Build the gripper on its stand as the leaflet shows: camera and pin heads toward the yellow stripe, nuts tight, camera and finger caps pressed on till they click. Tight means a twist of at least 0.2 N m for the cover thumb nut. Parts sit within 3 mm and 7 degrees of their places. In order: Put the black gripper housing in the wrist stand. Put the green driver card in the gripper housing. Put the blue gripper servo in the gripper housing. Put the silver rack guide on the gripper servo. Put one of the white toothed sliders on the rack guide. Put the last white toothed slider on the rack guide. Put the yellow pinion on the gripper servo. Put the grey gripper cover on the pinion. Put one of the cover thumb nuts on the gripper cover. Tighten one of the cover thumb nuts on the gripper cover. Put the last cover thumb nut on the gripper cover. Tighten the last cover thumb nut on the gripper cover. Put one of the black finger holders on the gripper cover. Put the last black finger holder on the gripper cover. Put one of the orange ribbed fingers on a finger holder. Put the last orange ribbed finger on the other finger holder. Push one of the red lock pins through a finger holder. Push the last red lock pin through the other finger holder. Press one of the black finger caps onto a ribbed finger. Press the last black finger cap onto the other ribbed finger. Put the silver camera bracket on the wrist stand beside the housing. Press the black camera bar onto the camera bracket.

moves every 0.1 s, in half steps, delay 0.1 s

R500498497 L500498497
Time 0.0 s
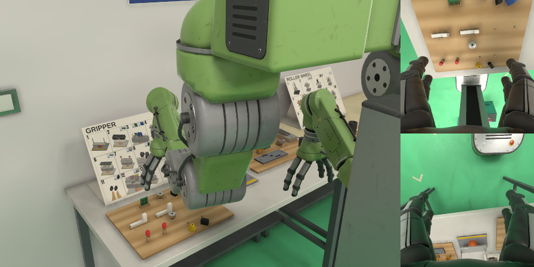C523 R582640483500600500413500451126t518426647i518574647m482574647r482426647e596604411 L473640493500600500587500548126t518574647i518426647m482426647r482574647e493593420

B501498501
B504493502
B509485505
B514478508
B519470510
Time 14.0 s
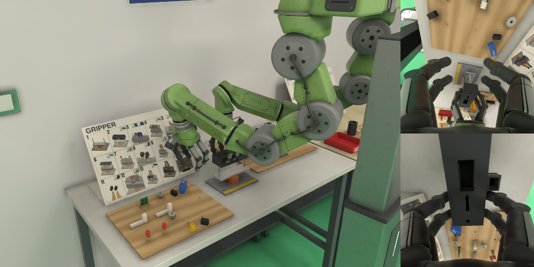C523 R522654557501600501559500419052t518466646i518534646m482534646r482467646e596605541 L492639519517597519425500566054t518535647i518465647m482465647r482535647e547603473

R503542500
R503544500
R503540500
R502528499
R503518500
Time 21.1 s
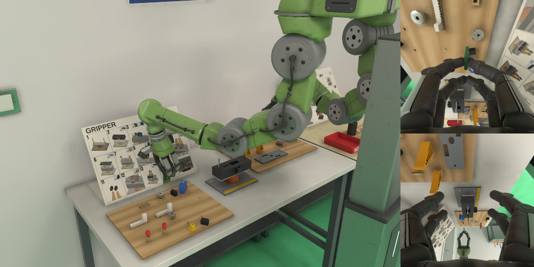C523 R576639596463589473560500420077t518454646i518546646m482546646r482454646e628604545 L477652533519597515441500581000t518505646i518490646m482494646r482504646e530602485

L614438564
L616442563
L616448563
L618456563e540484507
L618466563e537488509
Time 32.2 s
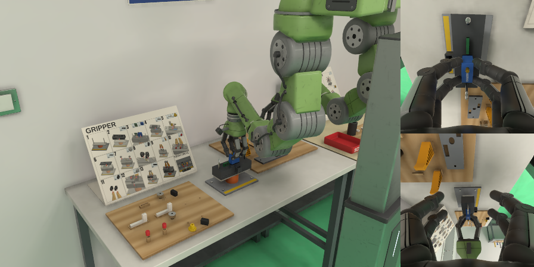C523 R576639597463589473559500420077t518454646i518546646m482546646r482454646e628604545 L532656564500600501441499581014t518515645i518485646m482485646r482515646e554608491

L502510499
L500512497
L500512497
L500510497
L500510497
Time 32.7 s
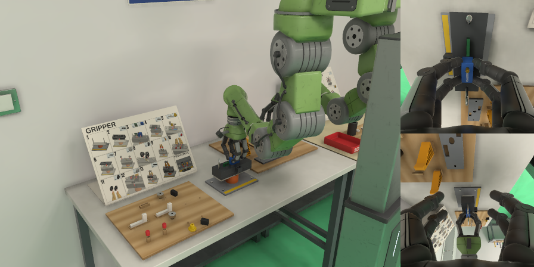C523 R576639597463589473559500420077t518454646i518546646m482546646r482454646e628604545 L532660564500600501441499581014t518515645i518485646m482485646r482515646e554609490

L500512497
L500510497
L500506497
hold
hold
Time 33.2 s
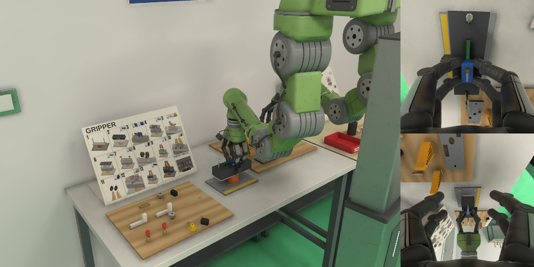C523 R576639597463589473559500420077t518454646i518546646m482546646r482454646e628604545 L532662564500600501441499581014t518515645i518485646m482485646r482515646e554610490

R508506514498508497500 Lt500492497i500512495m500512495r500487494
R518512534496518491500 L500498497t500499499i500502499m500502499r500498499
R530522560494534482500 Lt500501500i500499500m500499500r500501500
R539530578493548475500 Lt500501500i500499500m500499500r500501500
R547536595491562469500 Lt500501500i500498500m500498500r500501500
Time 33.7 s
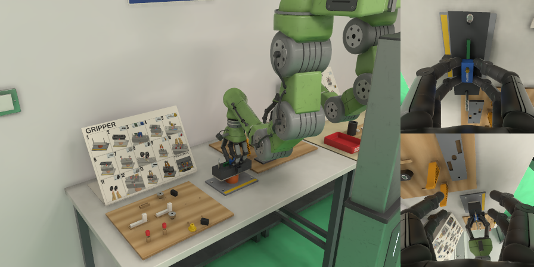C523 R582644608468592476540491409077t518454646i518546646m482546646r482454646e627604552 L532662564500600501441499581018t518517646i518483646m482483646r482517646e554610490

R553538603492570466500 L502496499t500502500i500498500m500498500r500502500
R554540607495578466500 L502478499t500508500i500492500m500492500r500509500
R554540607497582467500 L499460496t500514500i500487500m500487500r500514500
R553540606500584467500 L489454486t500517500i500483500m500483500r500517500
R553542603504582469500 L477460470503498498500t500512500i500486500m500486500r500513500
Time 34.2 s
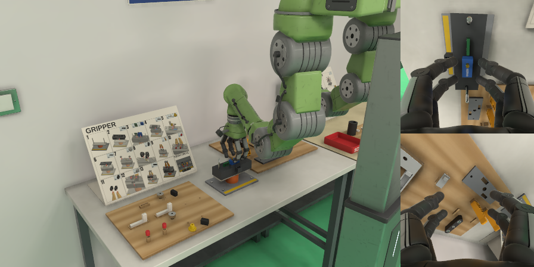C523 R596655636483598486470482406077t518454646i518546646m482546646r482454646e624605570 L532655563500600501441499581045t518531646i518471646m482471646r482530646e554608490

R553544603507580472500 L455464444505494494500
R550548598509576476500 L433466422508490491500
R541550584511566482500 L417468405510486490500t500501501m500498501
R532552566512554486500 L410470395510484487500
R520546540510538490500 L406470390509484486500
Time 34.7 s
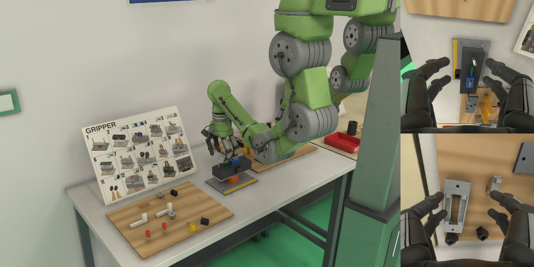C523 R608668659497600497419496441077t518454646i518546646m482546646r482454646e623602585 L515647544508599510434497575059t518538647i518462646m482462647r482537646e553607478

R510538520508522494500 L409472393509484486500
R502524506505510496500 L415474401509486488500
R500508500e498502501 L426478413507488490500e482468489
Re499502498 L444482432504492492500e481468495
L461488452502494496500e483478498
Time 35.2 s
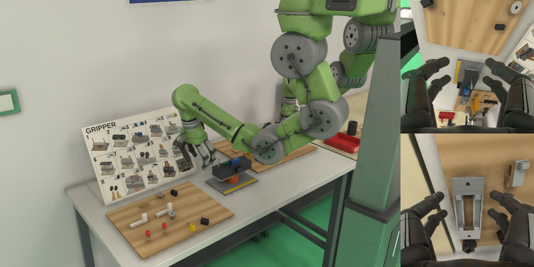C523 R609673662500600499414500450077t518454646i518546646m482546646r482454646e623601587 L495640522517597520426499567059t518538647i518462646m482462647r482537646e549601473

L481494475
hold
hold
hold
hold
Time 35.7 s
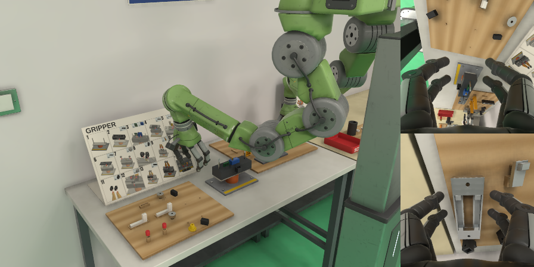C523 R609673662500600500414500450077t518454646i518546646m482546646r482454646e623601587 L493640519517597520425500566059t518538647i518462646m482462647r482537646e548600473

hold
R499498496
hold
R499498496
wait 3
R500510497t500506500i500494500m500494500r500506500
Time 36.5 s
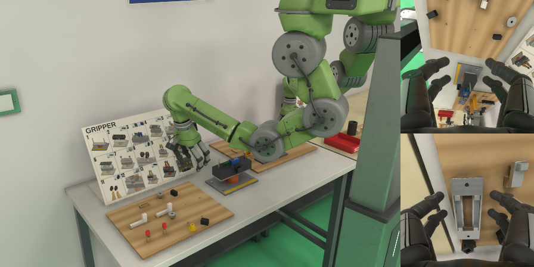C523 R609673662500600500414500450077t518454646i518546646m482546646r482454646e623602586 L493640519517597520425500566059t518538647i518462646m482462647r482537646e548600473

R499524498t500512500i500489500m500488500r500512500
R499528498t500512500i500488500m500488500r500513500
R499520498t500511500i500488500m500488500r500512500
R502512496t500504499i500493499m500493499r500507499
Rt500511497i500483496m500483496r500517496
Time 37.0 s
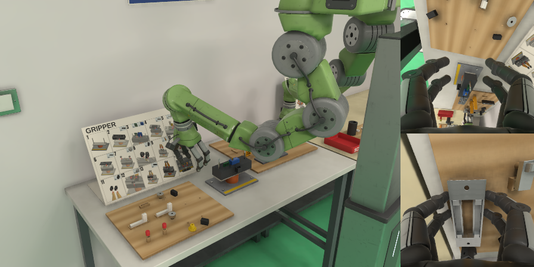C523 R609679662500600500414500450055t518465647i518535647m482535647r482465646e623601588 L493640519517597520425500566059t518538647i518462646m482462647r482537646e548600473

Rt500519495i500472492m500471492r500528492
R500502497t500520495i500471492m500471492r500529492
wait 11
R499480496501498502500
R496456491501494502500
R481426472503482500500
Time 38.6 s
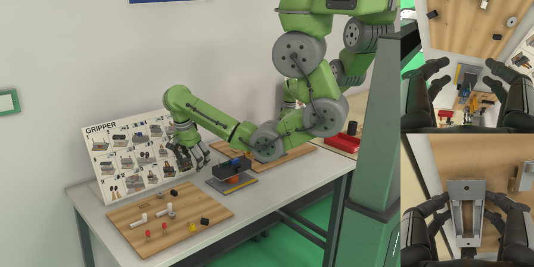C523 R609677661500600500414500449052t518466646i518534646m482534646r482466646e623602586 L493640519517597520425500566059t518538647i518462646m482462647r482537646e548600473

R463412448502470499500
R442412421500458500500
R429420406500452500500
R420436395500448500500
R419446393498446501500
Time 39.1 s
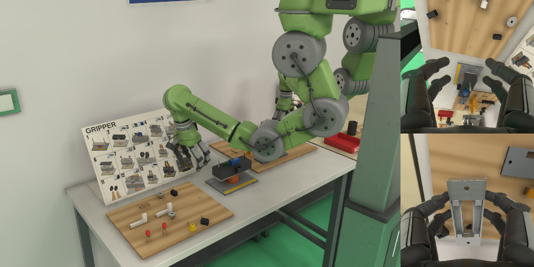C523 R596658645500600501434501425052t518466646i518534646m482534646r482466646e620608570 L493640519517597520425500566059t518538647i518462646m482462647r482537646e548600473

R418454392497442500500
R416458390497442500500
R417466387498440501500
R416468386498440501500
R416472386498440501500
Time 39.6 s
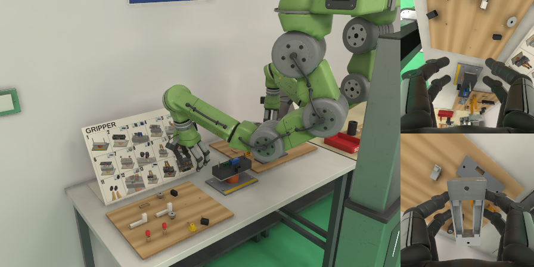C523 R575649617501600501479501402052t518466646i518534646m482534646r482466646e617608555 L493640519517597520425500566059t518538647i518462646m482462647r482537646e548600473

R416472386498442501500
R416474386498442501500
R416474386498444501500
R416478386497446502500
R418482389497448502500
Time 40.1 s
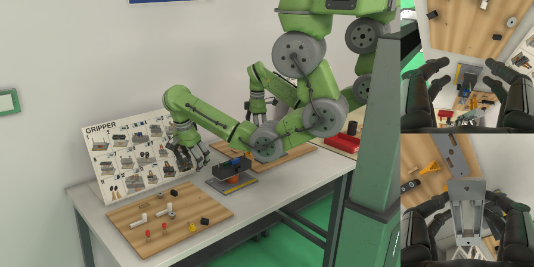C523 R553643589501600501529501404052t518466646i518534646m482534646r482466646e613604547 L492640519517597520425500566059t518538647i518462646m482462647r482537646e548600473

R428494399500456503500
R440506415500466503500
R459520443497476502500
R477524470497484502500
R493516488
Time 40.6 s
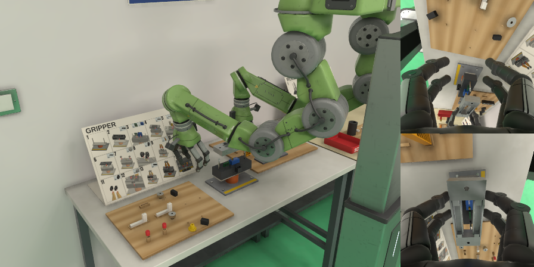C523 R538645569502600501557500418052t518466646i518534646m482534646r482466646e607605543 L492640519517597520425500566059t518538647i518462646m482462647r482537646e548600473

hold
R502496499
R503496500500500503500
hold
hold
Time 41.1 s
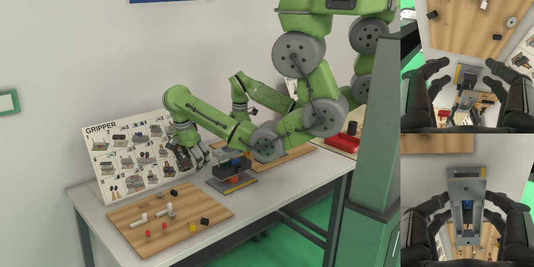C523 R537647568501600500559500419052t518466646i518534646m482534646r482466646e607606543 L492640519517597520425500566059t518538647i518462646m482462647r482537646e548600473

hold
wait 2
R503498500
hold
R503496500
hold
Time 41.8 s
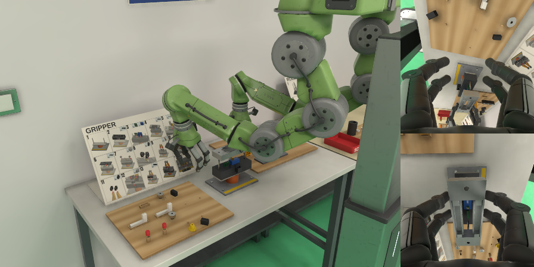C523 R537647568500600501559500419052t518466646i518534646m482534646r482466646e607606543 L492640519517597520425500566059t518538647i518462646m482462647r482537646e548600473

hold
R504500499498500504500
R504502499496500505500
R504504499496500505500
R503506500
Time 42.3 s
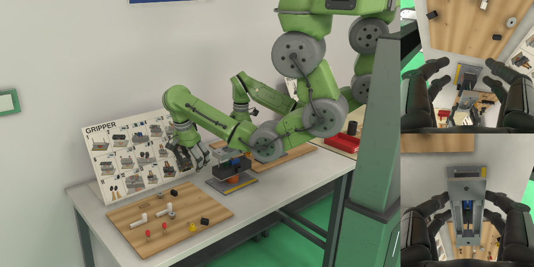C523 R537648568498600499559500419052t518466646i518534646m482534646r482466646e608607543 L492640519517597520425500566059t518538647i518462646m482462647r482537646e548600473

R504510499
R503508500
R503508500
R502508499
R502508499
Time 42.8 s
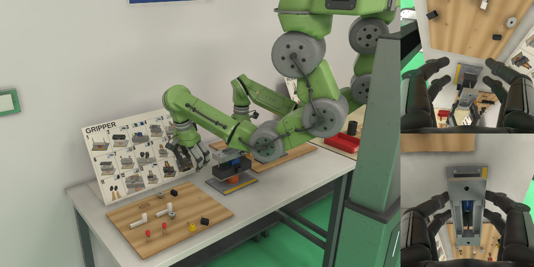C523 R538651568498600499559500419052t518466646i518534646m482534646r482466646e609609543 L492640519517597520425500566059t518538647i518462646m482462647r482537646e548600473

R503508500
R504510499
R503508498
R502508499
R503510500
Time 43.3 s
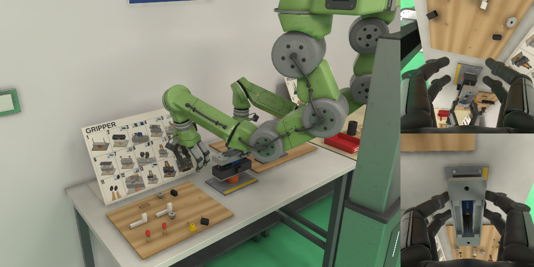C523 R538654568498600499559500419052t518466646i518534646m482534646r482466646e609610543 L492640519517597520425500566059t518538647i518462646m482462647r482537646e548600473

R503510500
R503508500
R503508498
R502508499
R503508500
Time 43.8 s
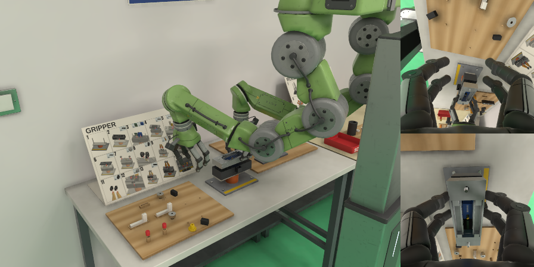C523 R538657568498600499559500419052t518466646i518534646m482534646r482466646e610611543 L492640519517597520425500566059t518538647i518462646m482462647r482537646e548600473

R503508500
R503510500
R503508500
R504504499
hold
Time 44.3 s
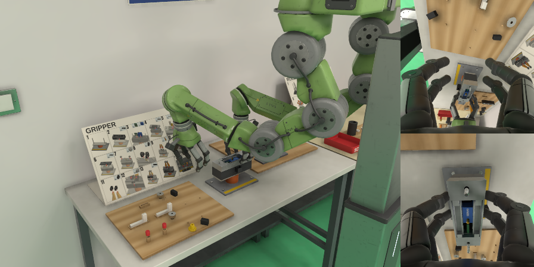C523 R538660568498600499559500419052t518466646i518534646m482534646r482466646e610612542 L492640519517597520425500566059t518538647i518462646m482462647r482537646e548600473

hold
R503498500t500515497i500479495m500478494r500522494 L489514496497482500500t500497500i500503501m500503500r500497501
Rt500505499i500493499m500492499r500508499 L474532492493460500500t500491500i500508501m500508500r500492501
Rt500499500i500501500m500501500r500499500 L458550487488432501500t500488500i500512500m500512500r500488500
Rt500499500i500501500m500501500r500499500 L448562484487412502500t500496500i500504500m500505500r500496500
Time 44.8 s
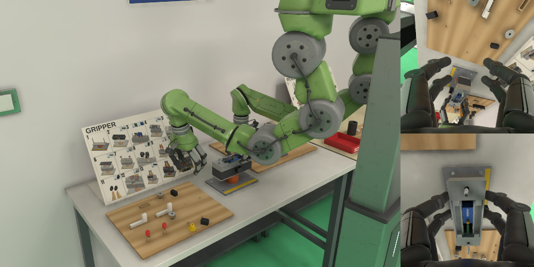C523 R538660568498600499559500419055t518465646i518535646m482535646r482465646e610612542 L487646518512597519410502544045t518530647i518469647m482468647r482531647e547605473

Rt500498500i500501500m500501500r500498500 L445568484490400503500t500494499i500509498m500509498r500491498
R503496500t500498500i500502500m500502500r500498500 L446568486492396503500t500497500i500502500m500503500r500497500
R503478500t500494500i500505500m500505500r500495500 L446568486495398506500t500496499i500504499m500505499r500495499
R507460502t500493500i500508500m500508500r500493500 L449566486498406507500t500491498i500512497m500513497r500488497
R524456515496500505500i500506500m500506500 L462558489501428504500t500498500i500502500m500502500r500498500
